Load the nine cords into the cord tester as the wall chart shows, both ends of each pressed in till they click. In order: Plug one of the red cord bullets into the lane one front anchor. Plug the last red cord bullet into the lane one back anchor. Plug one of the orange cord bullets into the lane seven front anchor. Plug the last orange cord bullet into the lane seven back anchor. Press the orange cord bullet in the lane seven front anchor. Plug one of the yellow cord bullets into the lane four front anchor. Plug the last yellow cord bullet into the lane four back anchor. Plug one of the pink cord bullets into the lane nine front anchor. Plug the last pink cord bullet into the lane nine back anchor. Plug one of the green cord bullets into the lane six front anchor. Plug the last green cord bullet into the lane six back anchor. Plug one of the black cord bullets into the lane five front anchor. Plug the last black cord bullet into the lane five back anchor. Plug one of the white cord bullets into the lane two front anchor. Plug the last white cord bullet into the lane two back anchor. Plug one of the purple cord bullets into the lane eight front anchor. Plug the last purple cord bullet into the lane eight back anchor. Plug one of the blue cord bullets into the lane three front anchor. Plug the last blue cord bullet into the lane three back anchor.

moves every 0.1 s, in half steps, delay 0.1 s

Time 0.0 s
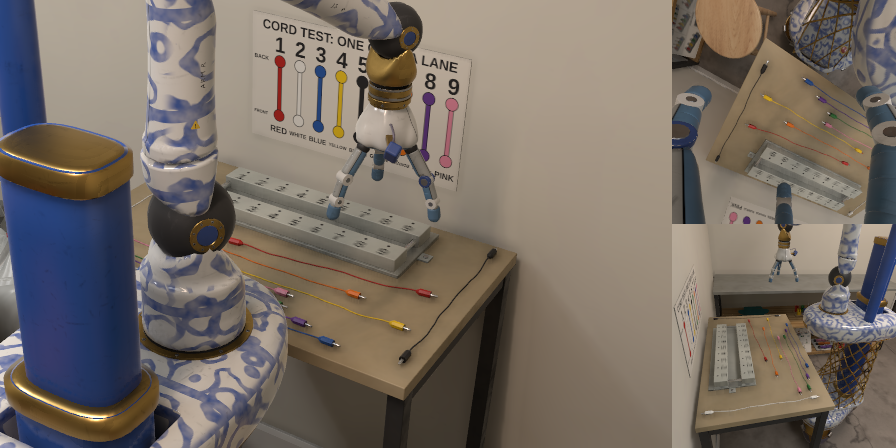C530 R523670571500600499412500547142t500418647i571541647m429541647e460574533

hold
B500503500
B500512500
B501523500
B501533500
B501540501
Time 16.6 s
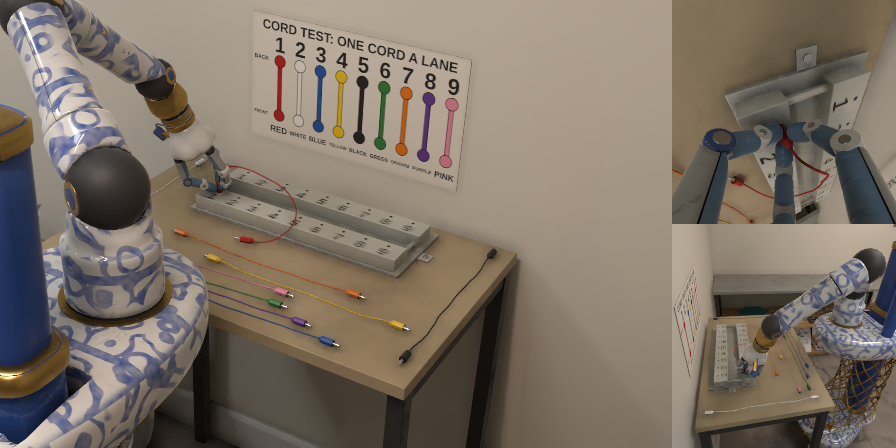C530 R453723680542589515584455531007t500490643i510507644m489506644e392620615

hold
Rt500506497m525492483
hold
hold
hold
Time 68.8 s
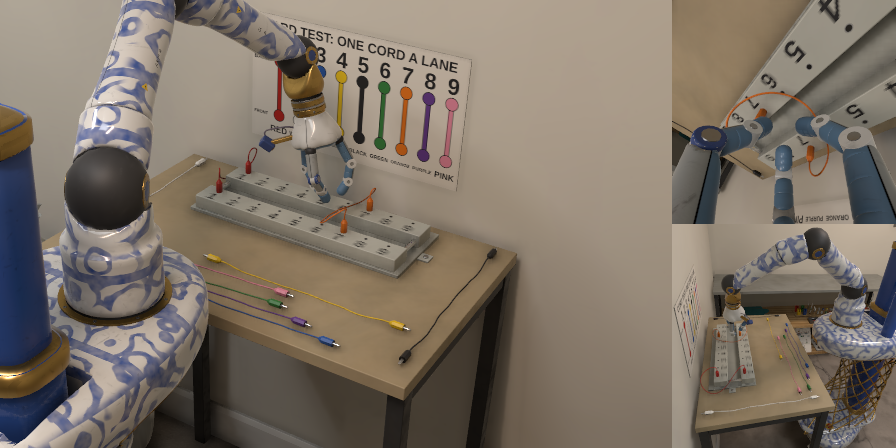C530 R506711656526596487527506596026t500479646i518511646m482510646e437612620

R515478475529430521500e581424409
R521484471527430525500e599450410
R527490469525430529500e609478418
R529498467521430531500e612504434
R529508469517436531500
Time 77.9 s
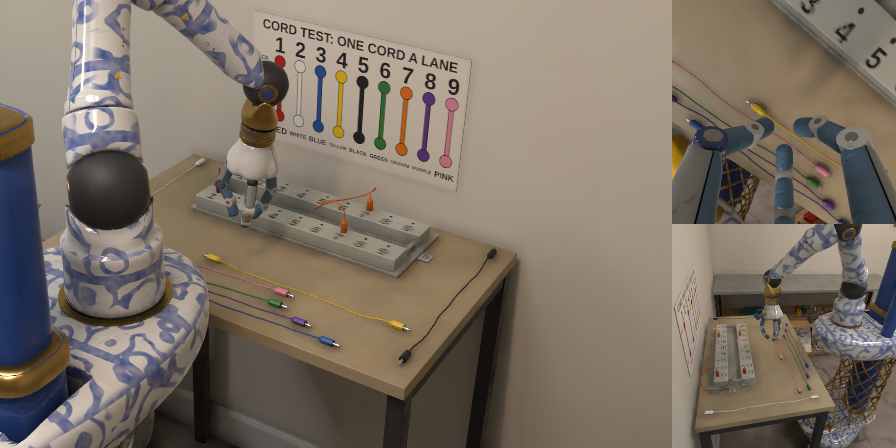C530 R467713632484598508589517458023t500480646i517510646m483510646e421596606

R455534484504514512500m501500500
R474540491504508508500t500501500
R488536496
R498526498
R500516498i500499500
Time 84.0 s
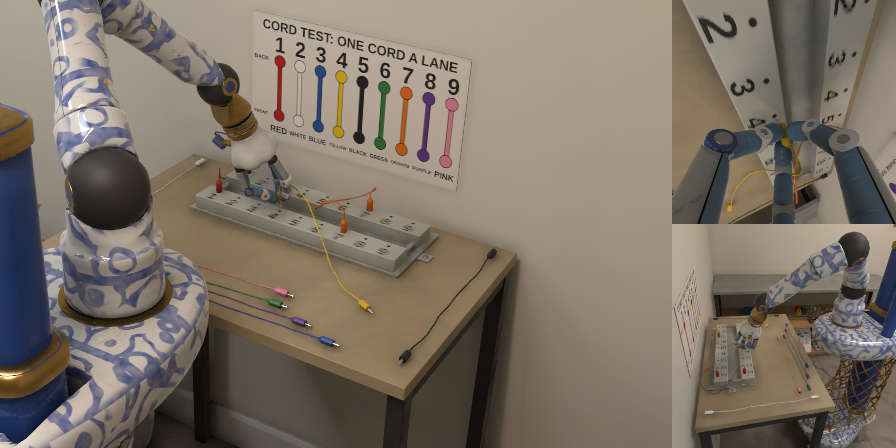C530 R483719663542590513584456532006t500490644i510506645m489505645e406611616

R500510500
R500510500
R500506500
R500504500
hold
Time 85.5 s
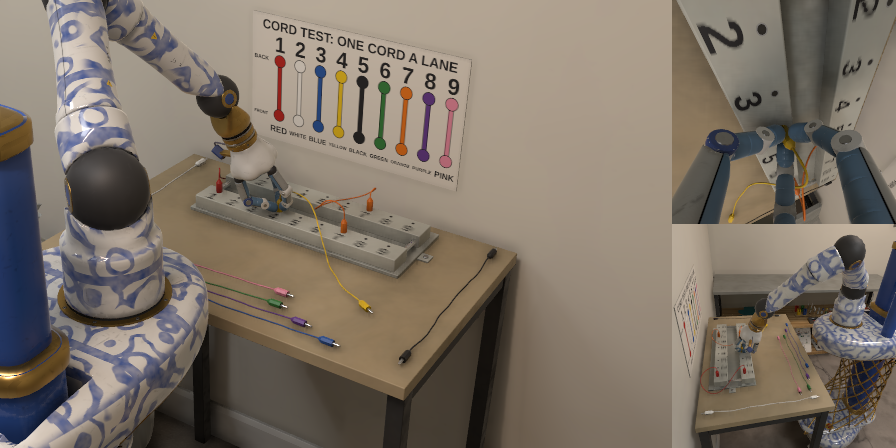C530 R482724663542590513584456531006t500492643i510508644m489508644e407614618

R502506500t500503498i494497497m506497497
R500500500t500499500i500501500m500501500e494504502
Ri501502500m499502500
Rt500499500i501502500m499502500
Rt500498500i501501500m499502500
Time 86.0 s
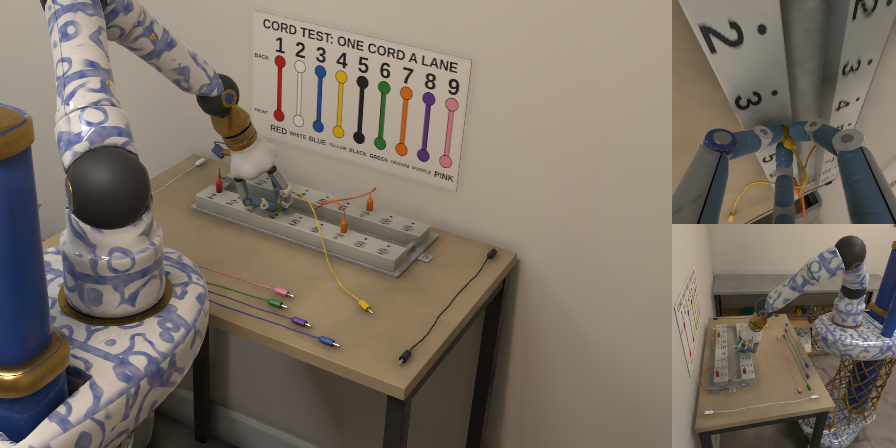C530 R482724663542590513584456532010t500490643i512508645m487508645e407614618

Rt500492501i505503501m495503501
Rt500488502i507503501m494503501
Rt500488503i506502501
Rt500488504i504501501m497501501
R498500500t500487505m498500501
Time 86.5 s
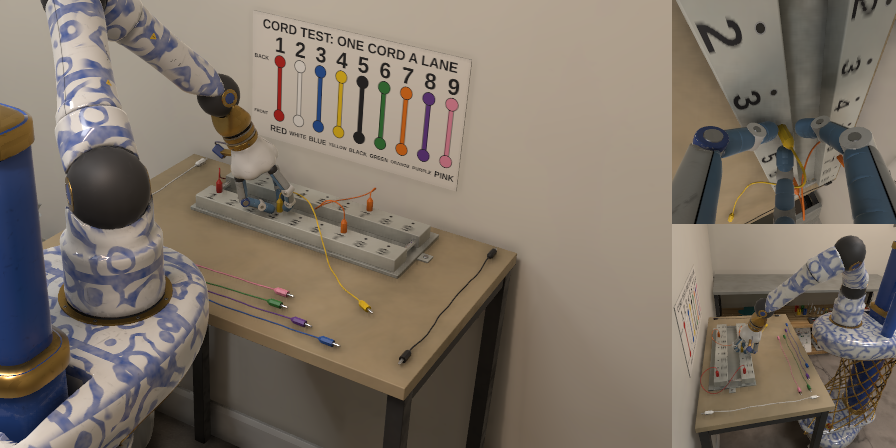C530 R483723663542590513584456531023t500484643i518512645m482512646e407614618

R498486500t500486505
R500470498t500493504i499499501m501498500
R504450494500494502500t500502501i497498501m504497500
R510438486498484506500t500507499
R527444459494470510500t500504498i498499499m502499499
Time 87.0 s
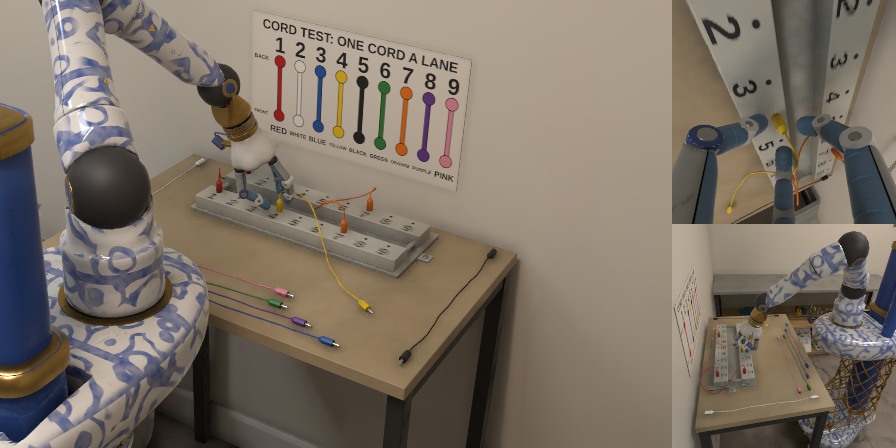C530 R483717663541590514584457533029t500475648i519511647m481510647e407610615

R544462434490458514500t500502499i498498499m502499499
R551482422487448518500i498498499
R551494422485442521500t500501500
R547500424483438519500
R545502426481438517500e581492471
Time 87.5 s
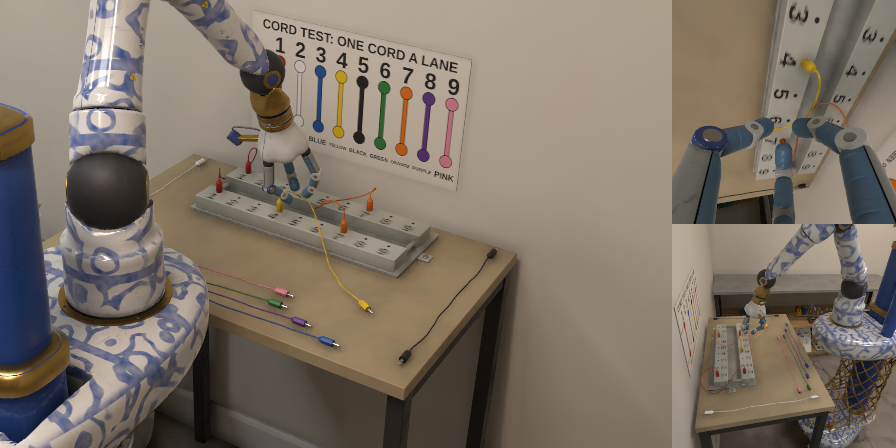C530 R492709647521596518568473568021t500480646i516509646m484509646e434591600

R546504430479438515500e564504488
R544506432476438513500e554512496
R544506432476438509500e546514500
R544506430474438505500
R544506430474438503500
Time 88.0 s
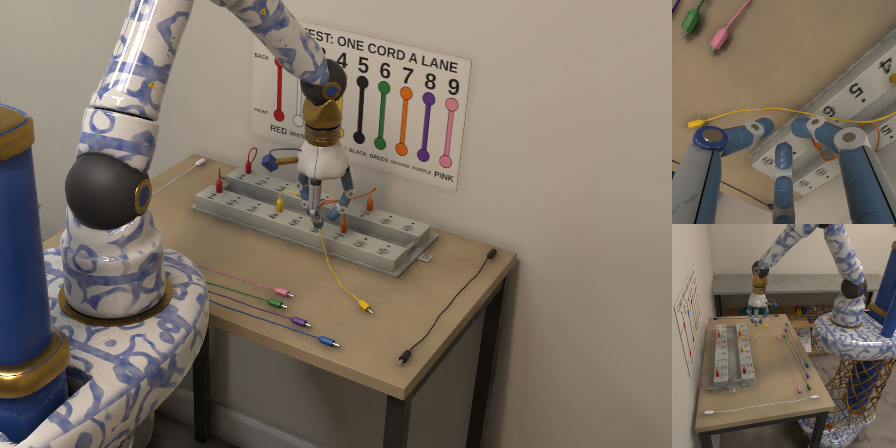C530 R504710627502600504520495598020t500480646i515508646m485509646e451591596

R542506431474440499500
R542506431476444497500
R542508431478448495500
R538520437482454493500
R530532449486462492500
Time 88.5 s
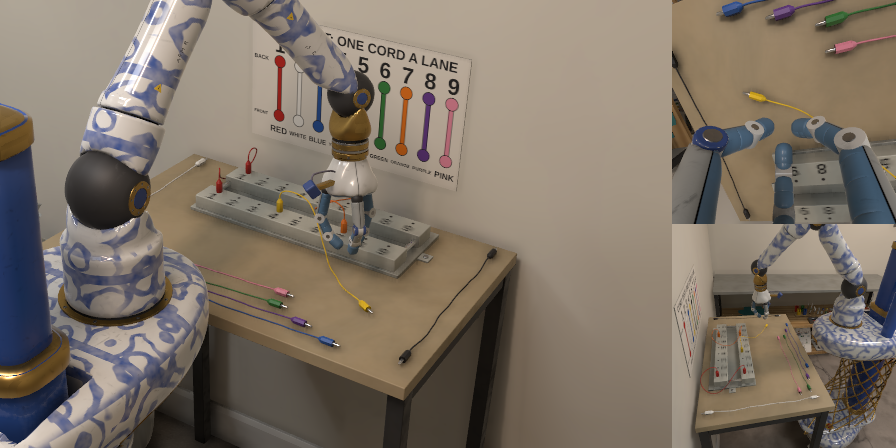C530 R515712608505599484467517593020t500480646i515508646m485509646e458593595

R519542467490474494500
R509544484492484494500
R504538494496492496500
R500528500
R500516500
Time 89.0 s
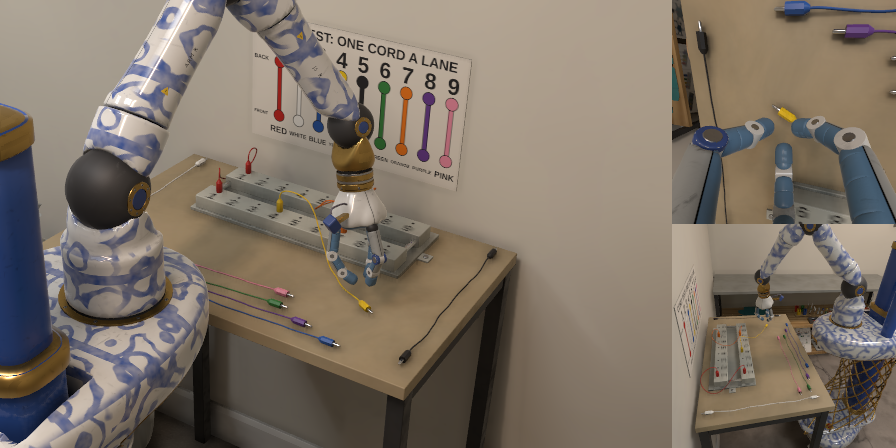C530 R520722599513596477448526581020t500480646i515508646m485509646e462598599

hold
hold
hold
R500516500t500503499i497499499m504498499
R500532498i496498498
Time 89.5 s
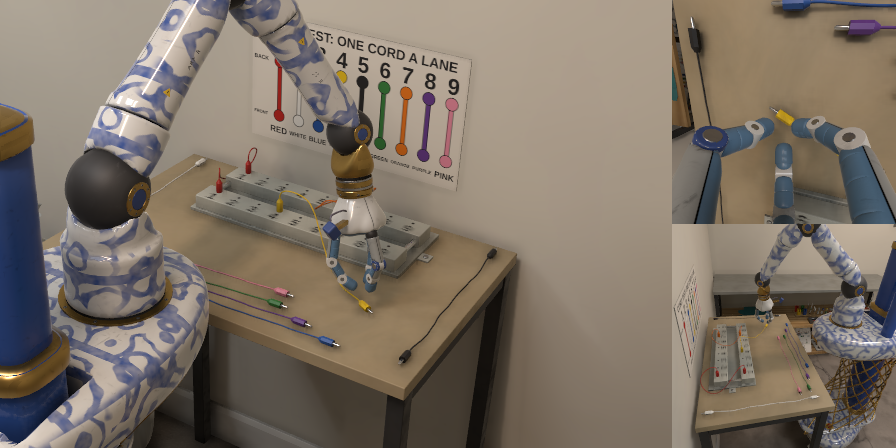C530 R521724599513597477448526581020t500480646i515508646m485509646e463599600

R500532500500502498500t500503499
R500524500t500502500i497498499m503499499
R498518500t500499502i504502503m496502502
R500512500i505503503
R502506496t500498501i504503502
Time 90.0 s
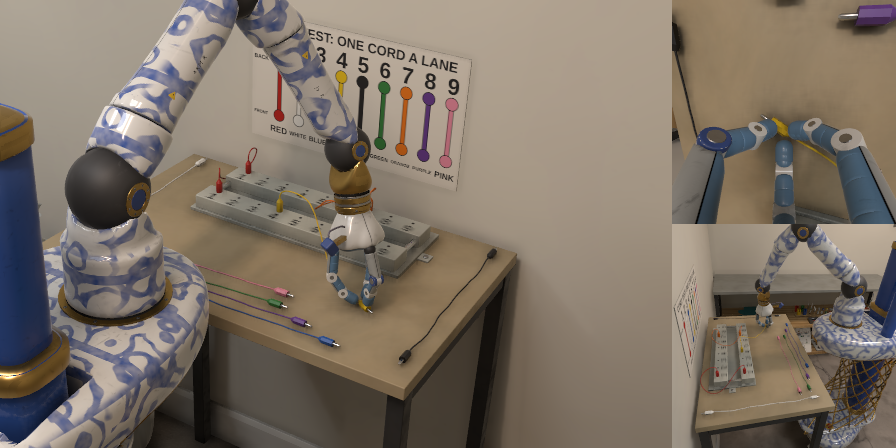C530 R520731599514596477449527582015t500483646i513507646m487507645e466604603

R504506494498500500500
R504506494488500494500e477522537
R502510496475500485500t500501501i497498500m503499500
R500510498469500481500t500499501i496497500m505498500
R502510496469500481500i496498500
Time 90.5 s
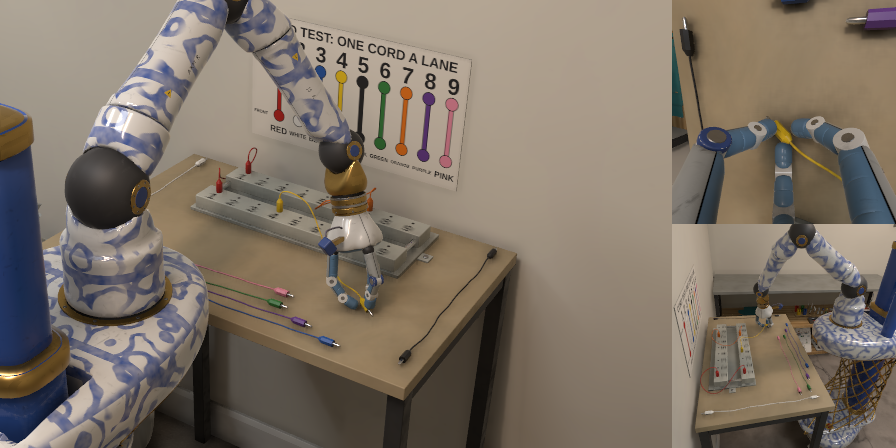C530 R521732598521592466451540578016t500484646i514507646m486507646e461608610

R504508492480500487500t500502499i498500499m502500499
R504508494t500505498i498500499m502500499
R504506492
R502504496i498501499
R502496498
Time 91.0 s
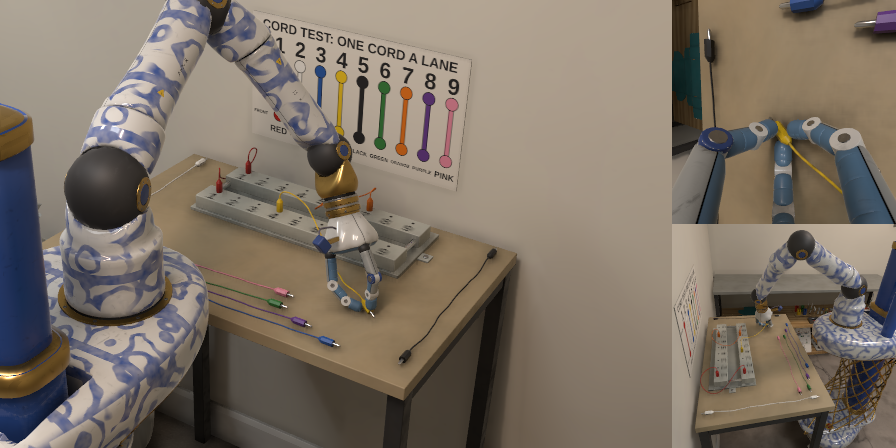C530 R522732597527586456455552573012t500484646i512505645m488506645e453616619

R502486498
R500476498t500502499i497499499m502499499
R500468500m503498498
R500462500
R500460500
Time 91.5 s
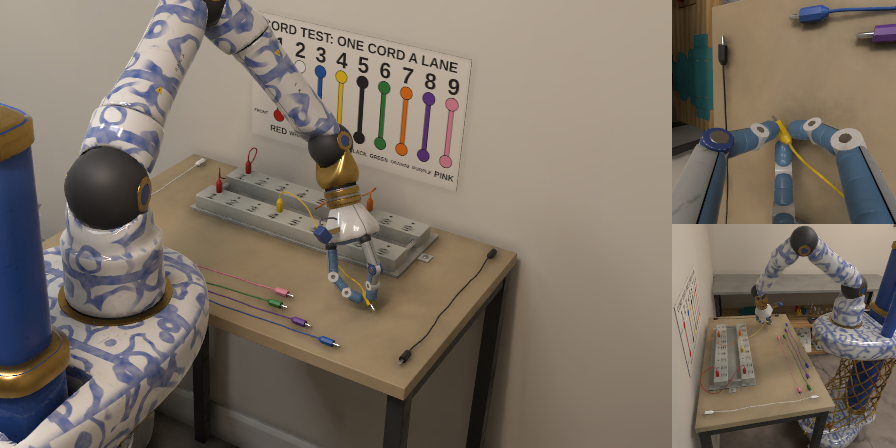C530 R522727597527586456455552572011t500486645i512506645m488506645e452613618

R500474498m503499499
R500490498
R500498500
hold
hold
R500482500500502500500
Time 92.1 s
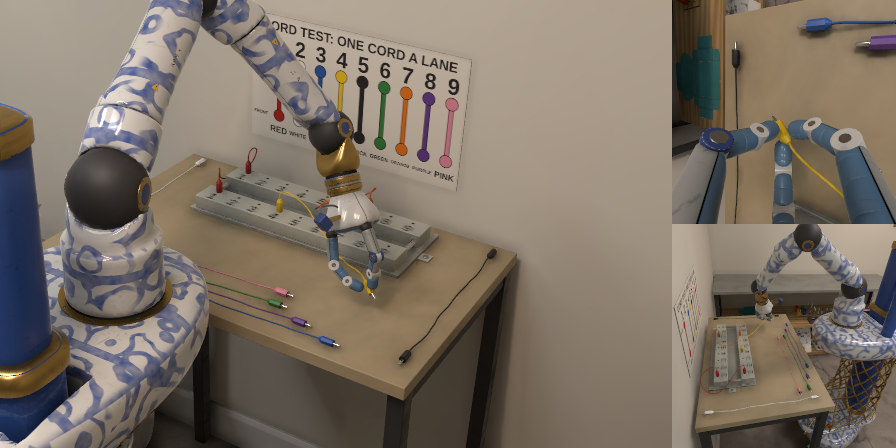C530 R522722596527585456455552572011t500486645i512506645m488506646e450609615

R496464504502506502500t500505498i490496495m509496495
R479454521508516504500t500512494i482491489m518491489
R461456537512528506500t500516491i478488484m522489484
R446466554518540507500t500515491i478489484m523489484
R434480562522550507500e484482487
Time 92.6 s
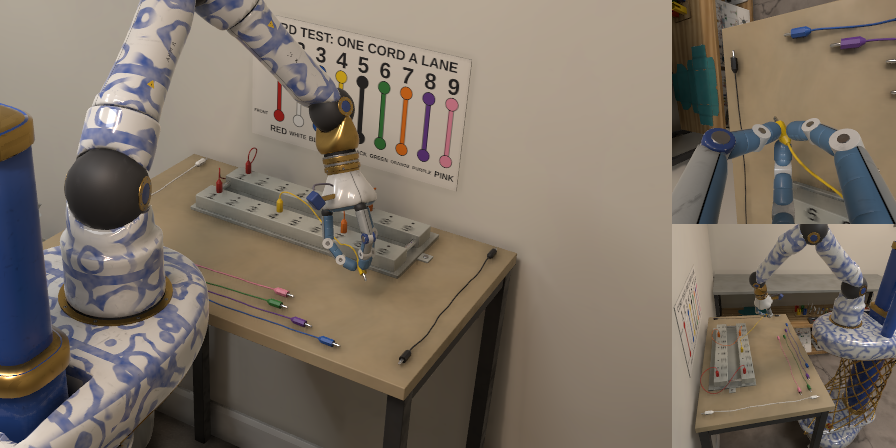C530 R517713601520588458462547580007t500488644i511505644m489505645e447602611

R430488564524556505500e482486491
R430490564528560505500e481482485
R432490560530560501500i478490485
R434492558530560499500
R436492558528562495500
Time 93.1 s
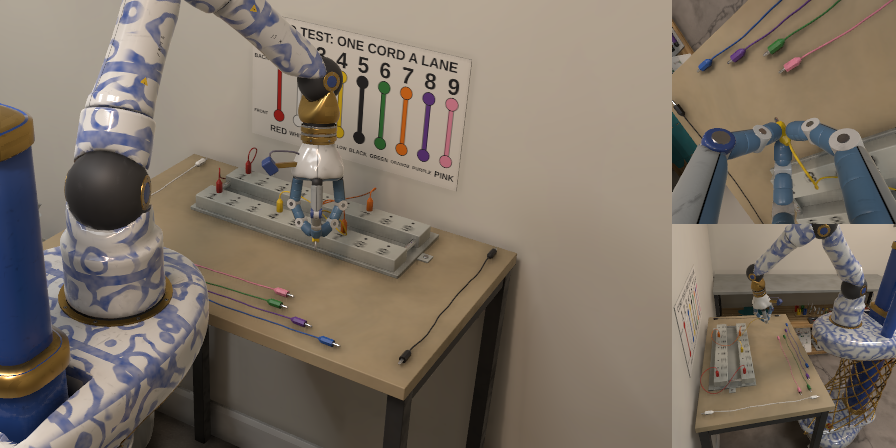C530 R499710618501597475508525597007t500489644i511505644m490505644e442597606

R440494558528562491500
R446494564528562487500
R454494570525562485500
R469494577523560483500e440506508
R481496583521560479500m523491484
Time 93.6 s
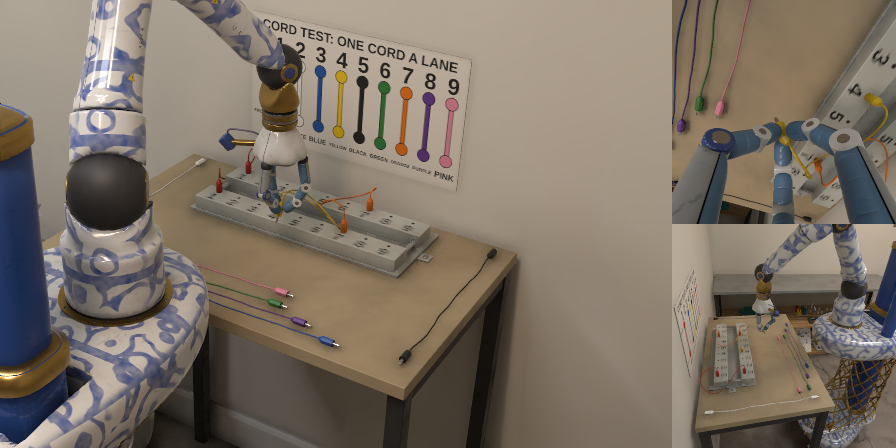C530 R484708636504600499561498579007t500489644i510505644m490505644e430592602

R495498586517560477500
R509498590515558475500
R523498593511556474500
R531500595509554474500
R535502593507550476500t500513493i477491485
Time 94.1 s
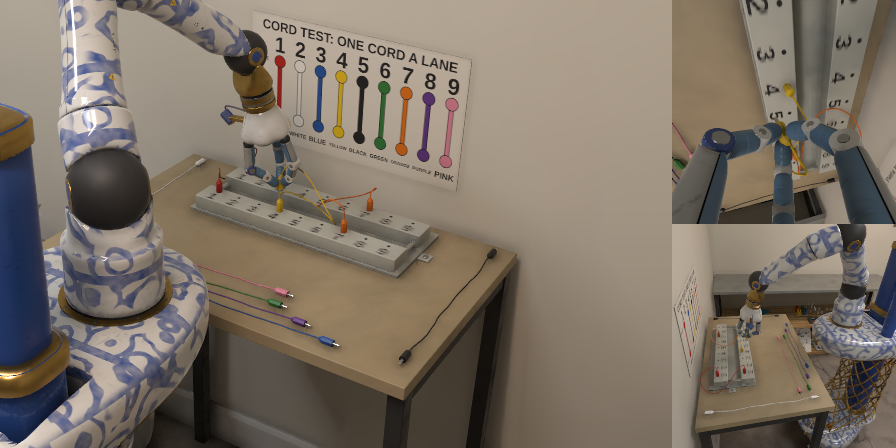C530 R485707659528596505590472534007t500489644i511505644m490505644e412605613

R537502589505542478500
R535510581501528484500e512596552
R530520567502516490500e529578541
R522532545e527556527
R513540524e519538517
